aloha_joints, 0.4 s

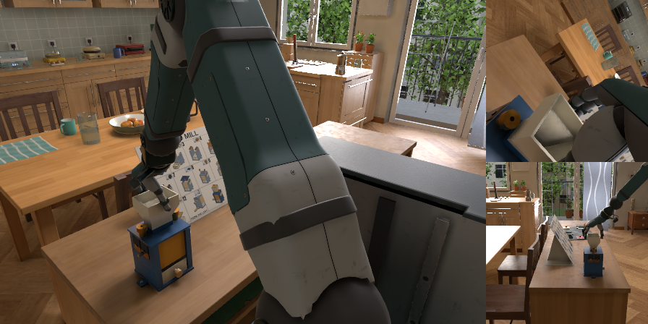R joints 110 35 105 2 -23, -147 -565 1030, -25 1 -97, -3 -100 -1, 81, tips 15 -1 125, 24 95 126, 6 95 125. Torso joints 739. Base. Camera 267 89 1474, -69 -60 -42, -66 75 1
[1.923, 0.603, 1.826, 0.032, -0.410, 0.85, 0.015, -0.001, 0.125, 0.024, 0.095, 0.126, 0.006, 0.095, 0.125, 0.739, 0.000, 0.000, 0.000]

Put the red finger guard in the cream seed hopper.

[1.923, 0.578, 1.826, 0.056, -0.410, 0.92, 0.015, -0.005, 0.124, 0.024, 0.098, 0.125, 0.006, 0.098, 0.125, 0.739, 0.000, 0.000, 0.001]
